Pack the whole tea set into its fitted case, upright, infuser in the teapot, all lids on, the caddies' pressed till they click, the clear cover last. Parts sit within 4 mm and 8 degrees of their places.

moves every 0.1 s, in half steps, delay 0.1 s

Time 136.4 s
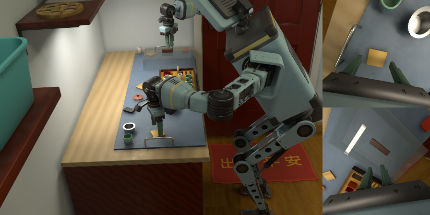C531 R498694758501600500565499576023e567651787 L479721576499600500467500594078e543667530

R481492584500450500500
R486506561500462500500
R491514537501476502500
R495510516503488501500
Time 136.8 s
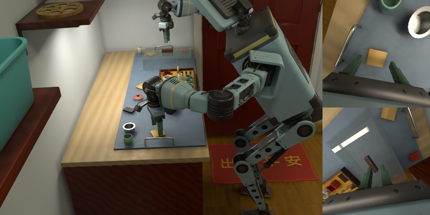C531 R495694774501600501538499593023e569652789 L479721576499600500467500594078e543667530

hold
R500500500500500500500
hold
hold
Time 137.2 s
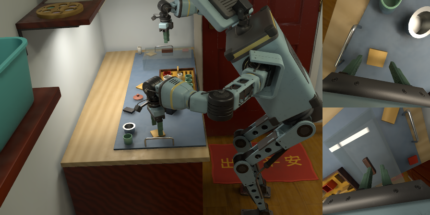C531 R495695775501600501535499594023e569653789 L479721576499600500467500594078e543667530

hold
L498510501
L499518503499502498500
L499524503e497500502
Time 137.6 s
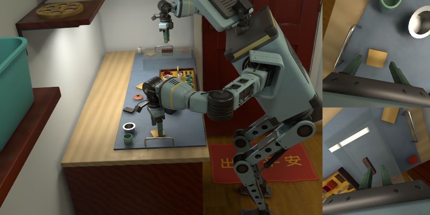C531 R495695775501600501535499594023e569653789 L479722576500600500467500595078e542667530

L500524500
L500518500
L500514500
hold
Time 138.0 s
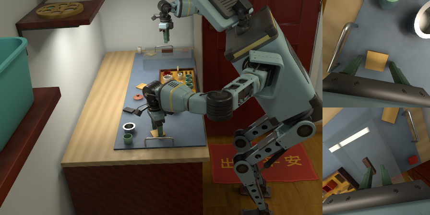C531 R495695775501600501535499594023e569653789 L479727576500600500468500595078e542668531

hold
hold
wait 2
L500500500500500500460
L500500500500500500460
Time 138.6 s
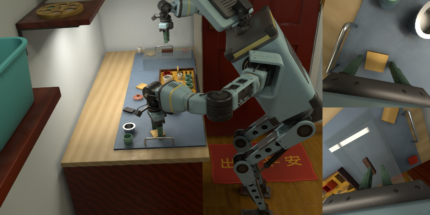C531 R495695775501600501535499594023e569653789 L479727576500600500468500595078e542668531

L500500500500500500460
L500500500500500500460
L500500500500500500490
L500500500500500500490
L500500500500500500490
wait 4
R506496483495500503504 L501488502
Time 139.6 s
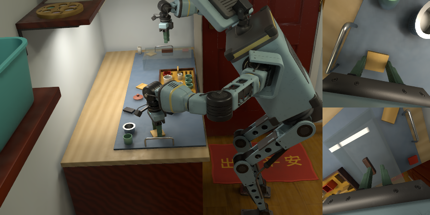C531 R495695775501600501535499594023e569653789 L479727576500600500468500595055e542668531

R513490463489502504500 L503472505502498499500
R525484438481502506500 L507454521503496496500
R533482420474502510500 L514444541503492494500
R540478404470504512500e538504522 L524446571504486486500e471476526
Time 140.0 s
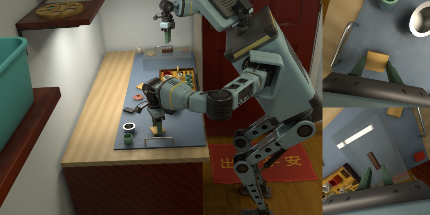C531 R497693767498600493536507593027e571654791 L479722578501600501467500594055e541666531

R542476396466504512500e540504521 L534454600506482483500e459474537
R544474390464504513500 L537466615509478479500e455478546
R544476390464504513500 L539474618512478480500
R544474390464504513500 L539476618512478480500
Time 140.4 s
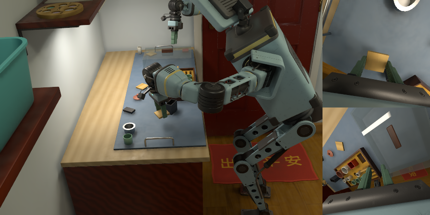C531 R506688745487595470536532587027e579655795 L486712598512599506455500589055e534662539

R544472390465504515500 L537476619514476480500
R541476390465504515500 L536476620514476480500e464488550
R538482392467504514500 L538476621514478480500
R527494405472502511500e504502503 L536474622515478482500
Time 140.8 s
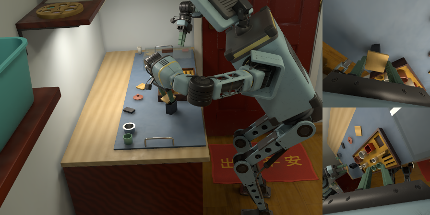C531 R515682722476582448534557575027e585658798 L494707623524595518440500580055e525660549

R513506421480502509500 L536476620516476484500
R502512446489500504500 L535476618516476484500
R498514469494500501500 L536476620519476485500
L534474621520476486500e478496554
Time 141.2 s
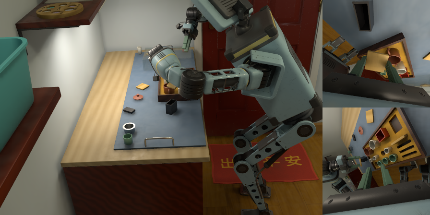C531 R519682706470572438531569565027e583658798 L501702646531590531429500570055e518659561

L534474621520478486500e480492557
R500500500 L532474622520478486500
L530476619519476489500
L527476604517478490500
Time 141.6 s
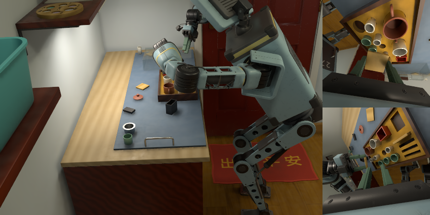C531 R519684704470571436531570564027e582659797 L509696672534581548418500557055e513658574

L523482586517484493500
L514488561511488496500
L508492539508492498500e497494520
L504496519e500490509
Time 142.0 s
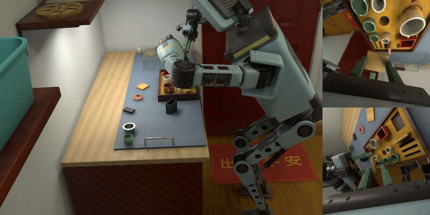C531 R518684703470571436531570564027e582659797 L515692695532571563411500545055e511659584

Le501494502
hold
hold
hold
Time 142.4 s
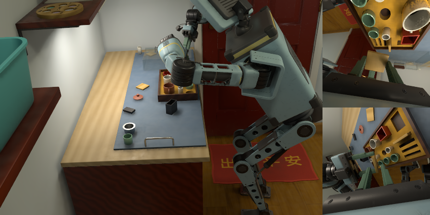C531 R518684703470571436531570564027e582659797 L516691697531570564410500543055e511657585

hold
R493508492
R487518482501500502500
R486524476
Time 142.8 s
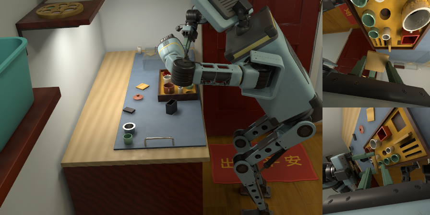C531 R518685702470571437531570564027e581659797 L516691697531570564410500543055e511657585

R489524476
R493518483
R494512490
R497506495
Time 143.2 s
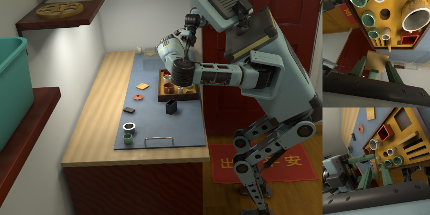C531 R516689698469571437530570564027e577660795 L516691697531570564410500543055e511657585

hold
hold
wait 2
R500500500500500500473
hold
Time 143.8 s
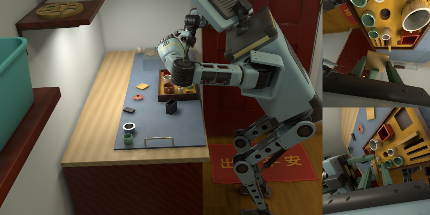C531 R515690698469571437530570564027e576660795 L516691697531570564410500543055e511657585

hold
hold
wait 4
L500500500500500500518
hold
